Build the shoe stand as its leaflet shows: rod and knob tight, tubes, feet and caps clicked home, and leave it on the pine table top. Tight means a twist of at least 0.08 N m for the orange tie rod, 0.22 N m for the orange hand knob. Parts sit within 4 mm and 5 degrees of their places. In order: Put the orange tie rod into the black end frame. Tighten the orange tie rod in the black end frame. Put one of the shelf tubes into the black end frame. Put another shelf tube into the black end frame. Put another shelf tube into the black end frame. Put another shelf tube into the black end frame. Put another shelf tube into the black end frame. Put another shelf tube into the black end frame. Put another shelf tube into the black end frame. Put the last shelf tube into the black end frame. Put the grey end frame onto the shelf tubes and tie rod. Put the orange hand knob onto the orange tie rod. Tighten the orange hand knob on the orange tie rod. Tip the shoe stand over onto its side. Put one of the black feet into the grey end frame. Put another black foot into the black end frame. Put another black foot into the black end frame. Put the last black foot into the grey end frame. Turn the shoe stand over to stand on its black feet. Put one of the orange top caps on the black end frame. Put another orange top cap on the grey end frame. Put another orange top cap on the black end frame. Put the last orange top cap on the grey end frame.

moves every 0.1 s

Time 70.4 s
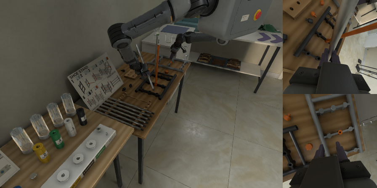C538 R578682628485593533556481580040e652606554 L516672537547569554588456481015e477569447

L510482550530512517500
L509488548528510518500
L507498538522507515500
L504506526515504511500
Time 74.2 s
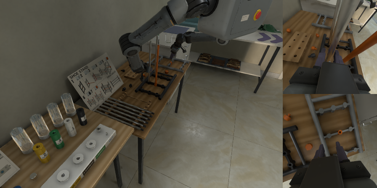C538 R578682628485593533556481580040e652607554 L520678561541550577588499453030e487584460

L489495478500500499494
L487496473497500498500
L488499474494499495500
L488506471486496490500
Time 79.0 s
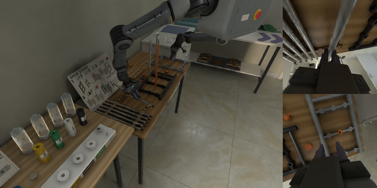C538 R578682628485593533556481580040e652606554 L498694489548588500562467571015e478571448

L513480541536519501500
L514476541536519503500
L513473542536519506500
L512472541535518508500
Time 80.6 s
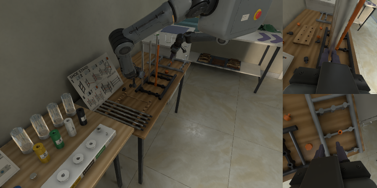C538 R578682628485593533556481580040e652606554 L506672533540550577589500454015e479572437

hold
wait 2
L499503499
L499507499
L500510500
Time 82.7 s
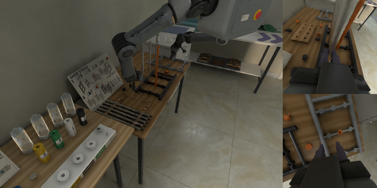C538 R578682628485593533556481580040e652606554 L505678532540550577589500454022e481577439

L500499500
hold
hold
hold
L494497489
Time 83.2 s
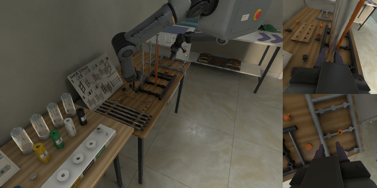C538 R578682628485593533556481580040e652606554 L505678532540550577589500453030e481576439

L489495479500500500494
L488496475498500498500
L490498479494498495500e494488492
L490503480486495490500
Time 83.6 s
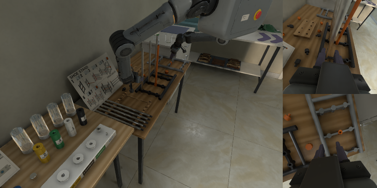C538 R578682628485593533556481580040e652606554 L501677523541552575589495455030e479572434

L490508478478492484500
L491512476472489480500
L490515474468487480500
L491518472466486483500
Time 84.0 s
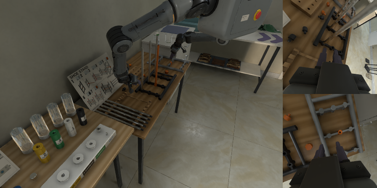C538 R578682628485593533556481580040e652607554 L496681512547567558588456480024e477567434

L492520469465485485500
L493523465465484488500e498501517
L492523463465484491500
L491521463465483494500
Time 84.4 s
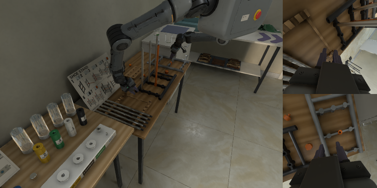C538 R578682628485593533556481580040e652606554 L493690499549580533579442523024e477568440

L491519463465483496500
L491515465464482499500
L491511469464481502500
L491509473467482504500
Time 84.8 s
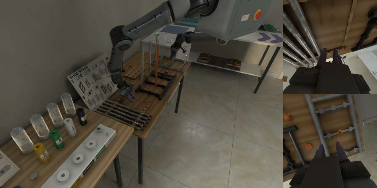C538 R578682628485593533556481580040e652606554 L488697482548588497560470574024e478572450

L493508476471484505500
L497508484480489504500
L500507491490495503500
L501504496496498502500
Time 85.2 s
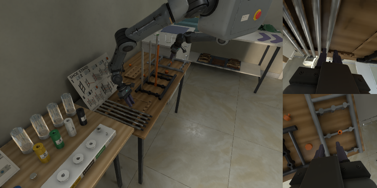C538 R578682628485593533556481580040e652606554 L486700475545587478547497588024e482578458

L500502498
hold
hold
hold
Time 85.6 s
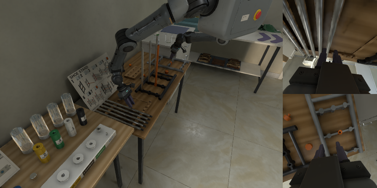C538 R578682628485593533556481580040e652606554 L486701474544587477546500589024e482578458

L504508495500501499500
L508516490
L511519490
L508517494
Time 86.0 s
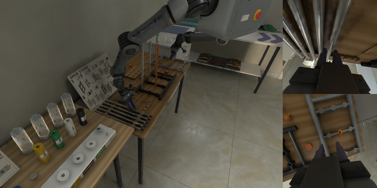C538 R578682628485593533556481580040e652607554 L489707471545586477547500588024e485582459

L506512497
L504508499500500500476
L502504499
L501502499
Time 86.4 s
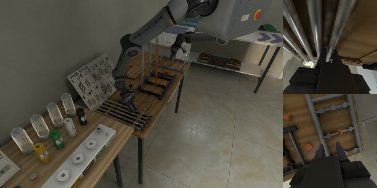C538 R578682628485593533556481580040e652606554 L491711470545586477547500588024e488585460

hold
hold
hold
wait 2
L500487501e488486493
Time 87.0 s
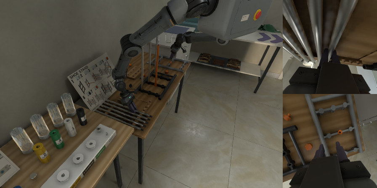C538 R578682628485593533556481580040e652606554 L491711470545586477547500588015e488585460

L500475501
L501471499501501500500
L508473498502502500500
L520474499505504500500
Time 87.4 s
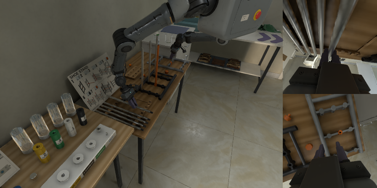C538 R578682628485593533556481580040e652606554 L493699469544587477548499588015e480575451

L529474499507507499500
L537475499509509499500
L543476501512510500500
L548477503513512501500
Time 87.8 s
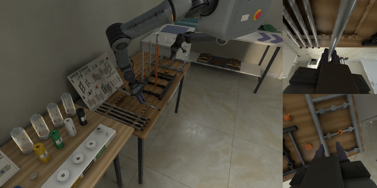C538 R578682628485593533556481580040e652606554 L508688469541590484559487579015e476565437

L551478506514513502500e498487482
L553480512516513502500
L553482517517513503500
L551486522517512505500
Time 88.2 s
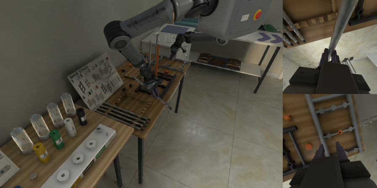C538 R578682628485593533556481580040e652606554 L531679474535594498575473561015e476562431

L548489529517512507500
L544493536518511508500e506520516
L538496542518509509500e508524521
L532497547518507510500e511528524
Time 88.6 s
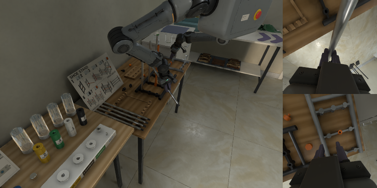C538 R578682628485593533556481580040e652606554 L550676489525595519587470539015e479571437

L526498551517506511500e513529526
L519498553516505511500e515527527
L513498554516503511500e516524528
L508497556516502511500e515520530
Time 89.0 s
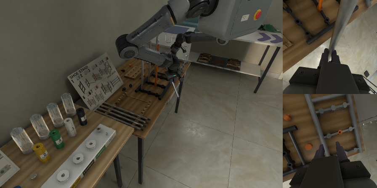C538 R578682628485593533556481580040e652607554 L560675512512591541594476526015e485583449

L503495557515501511500e515516534
L498493558514499511500e515512536
L494491559514498510500e515508538
L491490559515498510500e515505538
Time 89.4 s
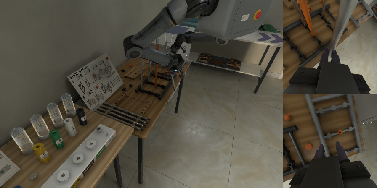C538 R578682628485593533556481580040e652606554 L561672537498581559597486522015e492588464

L488489559514497510500e516503538
L486489559514497509500e517501537
L485490559514497509500e518500535
L484493557513496509500e521502532
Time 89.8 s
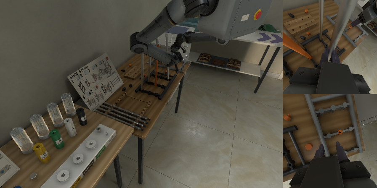C538 R578682628485593533556481580040e652606554 L555668563484565575597495525015e499589480

L484498552512496508500e523504528
L486504540509497506500e521505520
L490508527506498503500e518506512
L494511514504499501500
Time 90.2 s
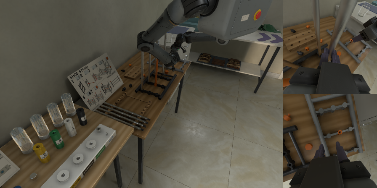C538 R578682628485593533556481580040e652606554 L550669582475552582596500529015e509591489

L497511505
L499507500
L500502500
hold
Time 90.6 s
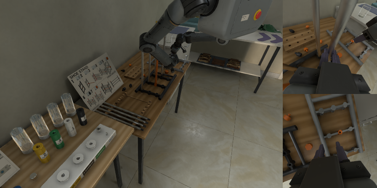C538 R578682628485593533556481580040e652606554 L549672583475551583596500529015e511593489

L500500500500500501500
hold
hold
hold
L498502499
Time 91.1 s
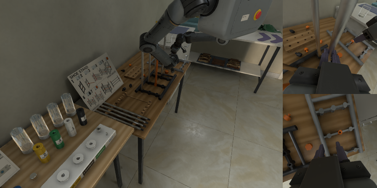C538 R578682628485593533556481580040e652606554 L549672583474550583596500529015e511593490

L498506498
L499509498
L500511499
L500513500
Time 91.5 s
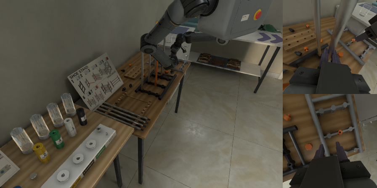C538 R578682628485593533556481580040e652606554 L548675583475550583596500529015e513595489

L500513499
L500513496498500500500
L500513493496500501500
L500514492e502502500
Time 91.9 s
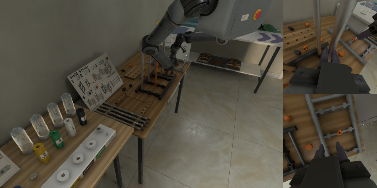C538 R578682628485593533556481580040e652606554 L548678583474550583596500530015e515596488

hold
hold
hold
L500506496498500501500
L499501499500500500515
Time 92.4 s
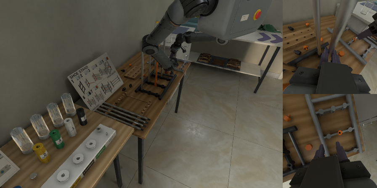C538 R578682628485593533556481580040e652606554 L548678583474550583595500530015e515596489

L499500500
hold
L499499500
hold
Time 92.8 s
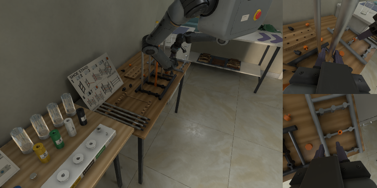C538 R578682628485593533556481580040e652607554 L548678583474550583596500530030e515596489

hold
hold
hold
L504498489
L507496477500500500494
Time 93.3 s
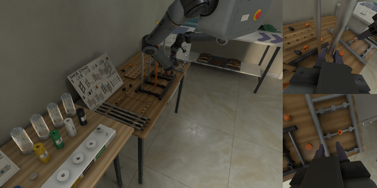C538 R578682628485593533556481580040e652606554 L549678581474550583596500530030e514596488

L507497471499500499500e490498494
L505499470498500497500e488497492
L501505464494500493500e481496482
L497512455491500489500e473495472
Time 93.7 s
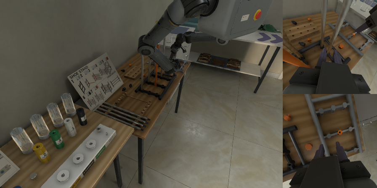C538 R578682628485593533556481580040e652606554 L551678567477556580595496530024e508595483

L493516448489500487500e469493465
L492517446487500485500e469490461
L490517447486499485500e471487459
L487517449487498485500e475486461
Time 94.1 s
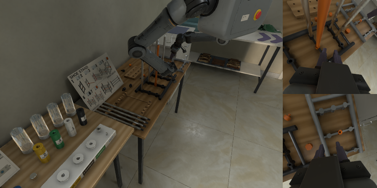C538 R578682628485593533556481580040e652606554 L547685543491573567593482533024e494590467

L484517449486496484500e477483464
L481517449486495484500e479481467
L476515451486494485500
L472514453485492485500
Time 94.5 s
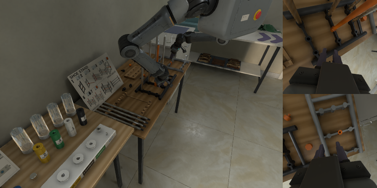C538 R578682628485593533556481580040e652606554 L538692521505586550584469545024e485582451

L466513455485491485500e485478477
L461511458485490486500e487478482
L458508461484490487500e489479485
L457506463483490488500e491482489
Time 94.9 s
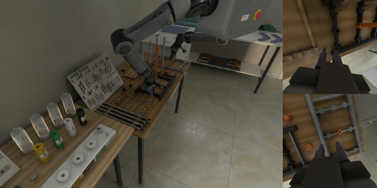C538 R578682628485593533556481580040e652606554 L522697502518593531569465564024e479573442

L456505464483491489500e493485495
L456503465482492490500e494488500
L457503464481493490500e496493506
L458502465481494491500e498498513
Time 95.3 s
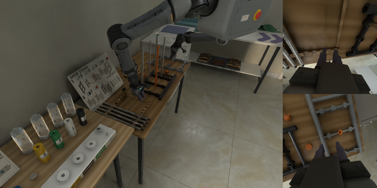C538 R578682628485593533556481580040e652607554 L502698486531595508554476581024e476568441

L460502466481496492500
L463502467481497492500
L470504471483498494500
L477505476486499495500
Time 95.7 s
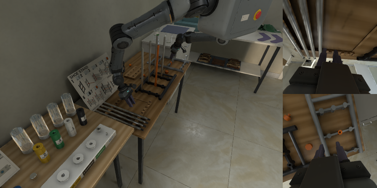C538 R578682628485593533556481580040e652606554 L486699471542590484547494588024e478571451

L487506484491500497500
L496506492496500499500
L500505496
L500502499
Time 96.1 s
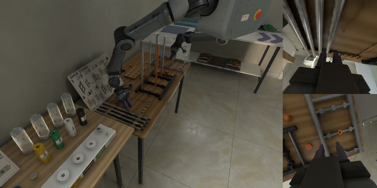C538 R578682628485593533556481580040e652606554 L482701466545586477546500589024e481575457

hold
hold
hold
L504508495
